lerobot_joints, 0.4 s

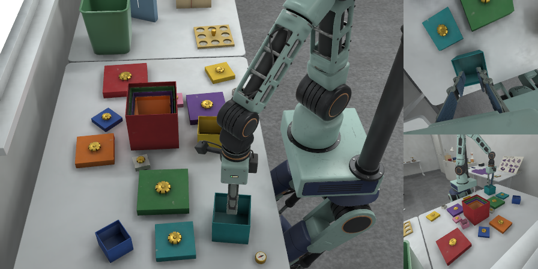R joints -34 5 6 131 -1 44 49, 282 214 925, 0 0 -100, -14 -99 0, 34. Torso joints 304. Base. Camera 390 899 1857, -3 -70 -71, -100 5 0
{"j1.pos": -34.0, "j2.pos": 5.2, "j3.pos": 6.5, "j4.pos": 131.2, "j5.pos": -0.8, "j6.pos": 44.0, "j7.pos": 49.1, "grip.pos": 24, "t1.pos": 304.4, "forward.pos": 0.0, "left.pos": 0.0, "turn_left.pos": 0.0}

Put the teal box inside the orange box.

{"j1.pos": -34.6, "j2.pos": 15.3, "j3.pos": 6.0, "j4.pos": 135.1, "j5.pos": -3.1, "j6.pos": 29.9, "j7.pos": 51.1, "grip.pos": 24, "t1.pos": 304.4, "forward.pos": 0.1, "left.pos": -0.1, "turn_left.pos": 0.0}
